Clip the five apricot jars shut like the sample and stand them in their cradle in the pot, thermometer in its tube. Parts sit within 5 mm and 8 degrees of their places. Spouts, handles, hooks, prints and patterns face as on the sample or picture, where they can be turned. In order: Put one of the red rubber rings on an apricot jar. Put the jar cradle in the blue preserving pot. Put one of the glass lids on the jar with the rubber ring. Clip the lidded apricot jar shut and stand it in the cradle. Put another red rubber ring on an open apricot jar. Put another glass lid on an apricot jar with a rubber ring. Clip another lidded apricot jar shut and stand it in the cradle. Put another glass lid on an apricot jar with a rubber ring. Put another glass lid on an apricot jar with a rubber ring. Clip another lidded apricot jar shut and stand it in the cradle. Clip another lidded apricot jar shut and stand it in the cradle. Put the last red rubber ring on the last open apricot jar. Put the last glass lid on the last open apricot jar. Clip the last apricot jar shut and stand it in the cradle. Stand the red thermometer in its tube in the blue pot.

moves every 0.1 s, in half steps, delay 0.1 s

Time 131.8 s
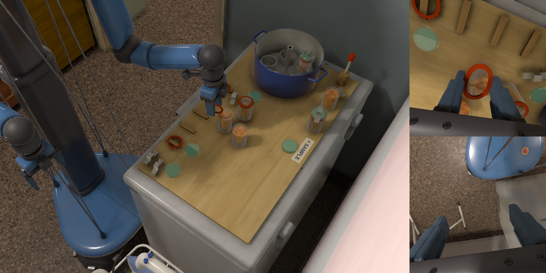C555 R378763399500600500559500580094e313703446 L508757458504600497545500589040e435721493

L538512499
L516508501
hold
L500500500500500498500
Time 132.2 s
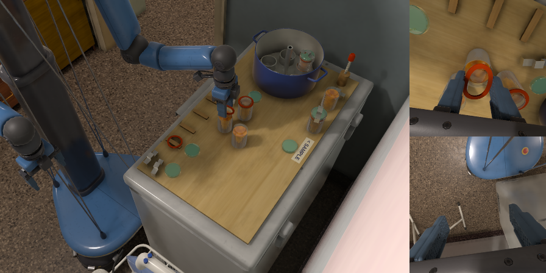C555 R378763399500600500559500580094e313703446 L516759458506600497545500589040e441720491

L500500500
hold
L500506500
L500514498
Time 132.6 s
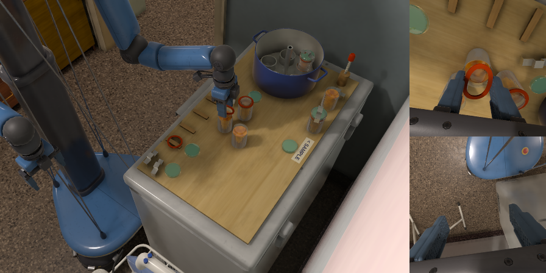C555 R378763399500600500559500580094e313703446 L516759458506600497545500589040e441720491

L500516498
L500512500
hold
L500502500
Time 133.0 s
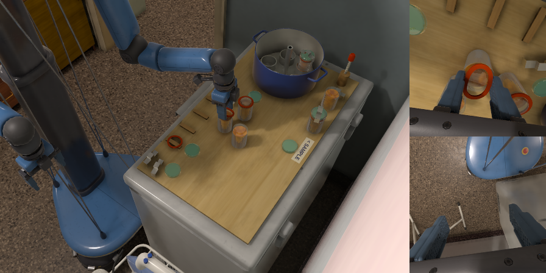C555 R378763399500600500559500580094e313703446 L516762458506600497545500589040e441720491

hold
hold
L500500500500500500524
hold
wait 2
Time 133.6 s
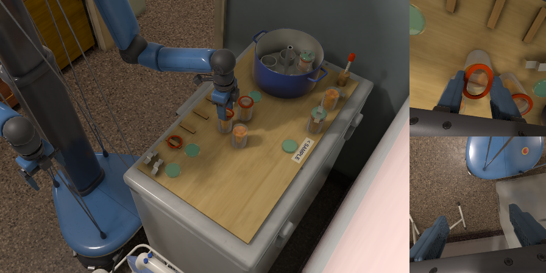C555 R378763399500600500559500580094e313703446 L516762457506600497545500589048e441720491

hold
hold
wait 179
L500498500500500500493
hold
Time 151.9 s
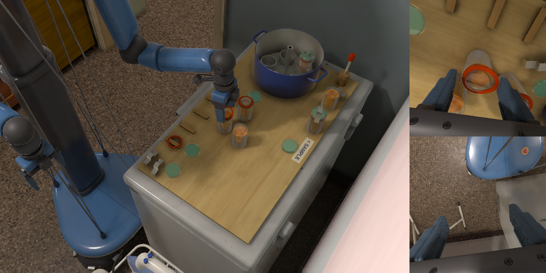C555 R378763399500600500559500580094e313703446 L516762457506600497545500589064e441720491

hold
hold
hold
hold
L500504502
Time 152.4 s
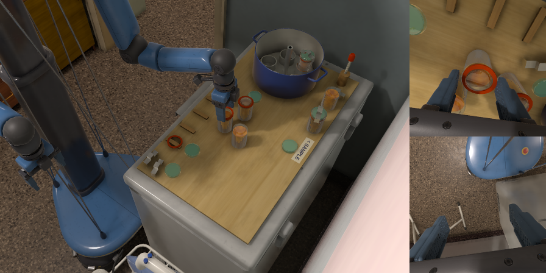C555 R378763399500600500559500580094e313703446 L516762457506600497545500589057e441720491

L498510502
L498512500
L500510500
hold
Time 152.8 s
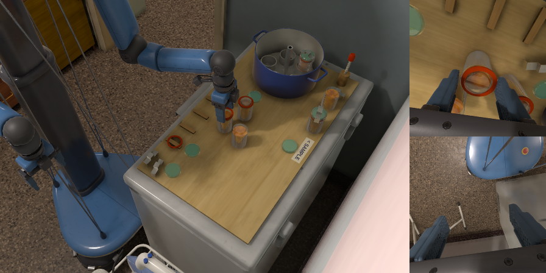C555 R378763399500600500559500580094e313703446 L516764458506600497545500589057e440720492

hold
hold
L498500500500500500494
hold
hold
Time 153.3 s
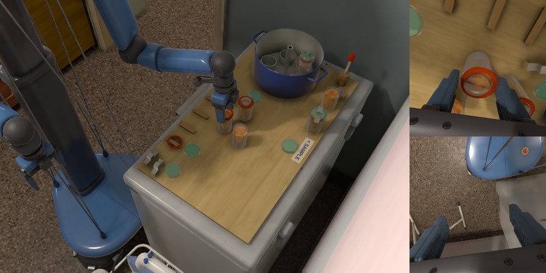C555 R378763399500600500559500580094e313703446 L515765458506600497545500589057e440720492

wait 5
L500500500500500500511
hold
hold
hold
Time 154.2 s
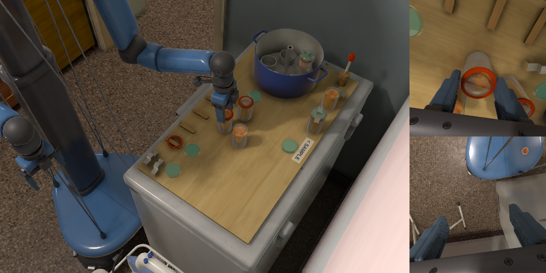C555 R378763399500600500559500580094e313703446 L515764458506600497545500589059e440720492

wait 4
L500498500500500500505
hold
hold
hold
L500500500
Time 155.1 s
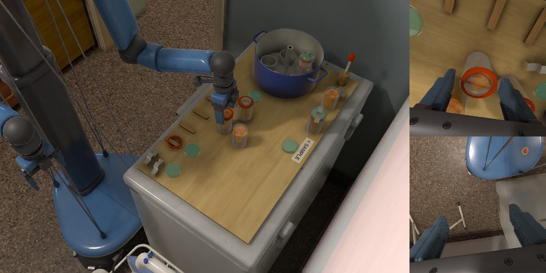C555 R378763399500600500559500580094e313703446 L515764458506600497545500589069e440720492

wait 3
L498482498
L494466496
L481460483
L463466467500500498500
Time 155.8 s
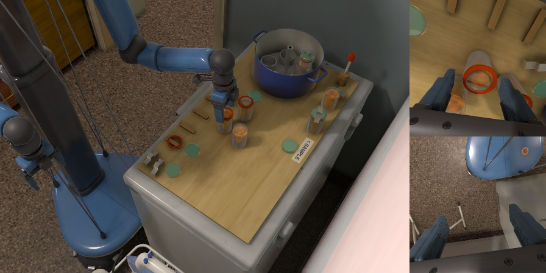C555 R378763399500600500559500580094e313703446 L515761457506600497545500589069e440720491

L444480450498500496500
L430498442
L428520440498500498500
L434540442498500498500
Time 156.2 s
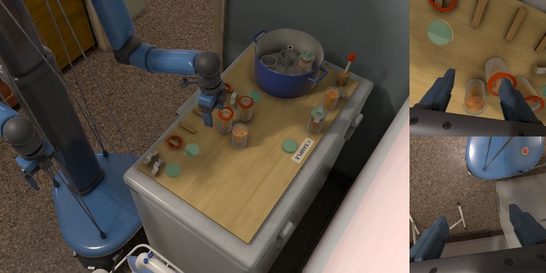C555 R378763399500600500559500580094e313703446 L504756447509600496545499589069e435721492

L440554448498500498500
L447558456498500498500
L461548469
L477532477498500500500
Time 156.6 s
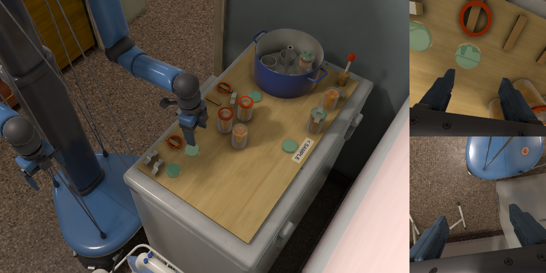C555 R378763399500600500559500580094e313703446 L490767436511599496545499589069e428722494

L488516490
hold
L500500500
hold
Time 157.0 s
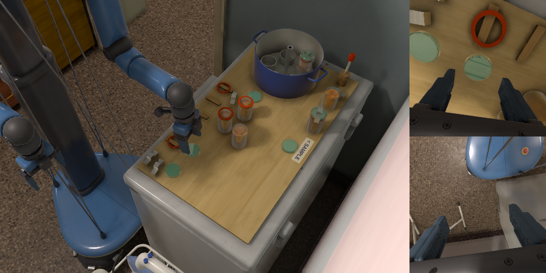C555 R378763399500600500559500580094e313703446 L487771433511599495545500589069e427722495

L500502500500500500495
L500516500
L502532500
L502540502
L500538502
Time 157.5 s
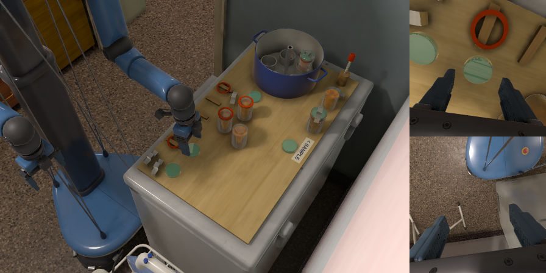C555 R378763399500600500559500580094e313703446 L487775433511599495545500589066e427722495

L500530500
L500520500
L500510500
hold
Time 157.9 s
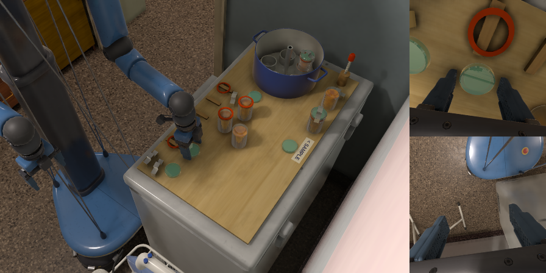C555 R378763399500600500559500580094e313703446 L487782433511599495545500589064e427722495

hold
L500500500500500500460
L500500500500500500460
L500500500500500500460
L500498500500500500460
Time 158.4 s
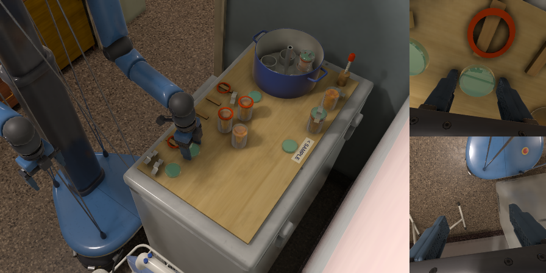C555 R378763399500600500559500580094e313703446 L487782433511599495545500589054e427722495

L500496500500500500490
L502482500500500500490
L504464504500500500490
L516440515
